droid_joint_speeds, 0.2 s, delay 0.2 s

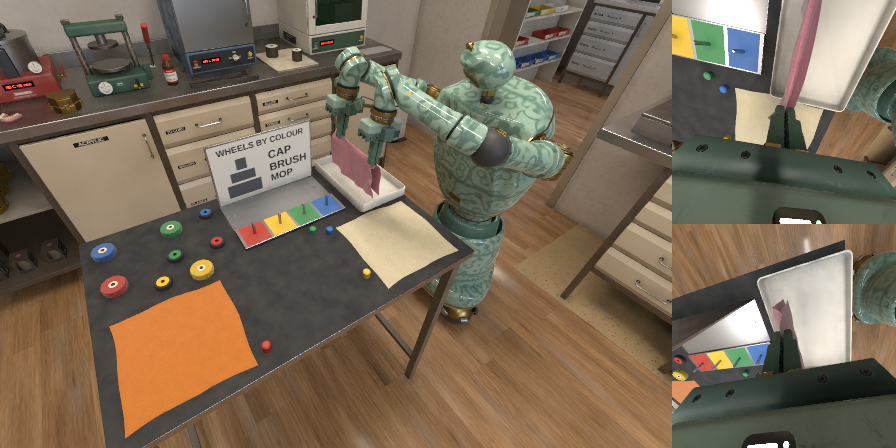R joints 135 39 -88 91 -122 129 -80, 579 -206 161, 13 -1 -99, -99 3 -13, 2. L joints 130 1 -80 64 146 -132 22, 587 -25 163, 13 1 -99, -99 4 -13, 3. Torso joints 136. Base. Camera 1139 611 691, -41 -60 -68, -84 54 2

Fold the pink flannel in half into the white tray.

[-0.01, 0.04, -0.03, -0.09, -0.02, -0.08, -0.14, 1.00, 0.01, -0.16, -0.01, -0.24, -0.10, 0.01, -0.04, 0.95, 0.000, 0.000, 0.000, 0.00]
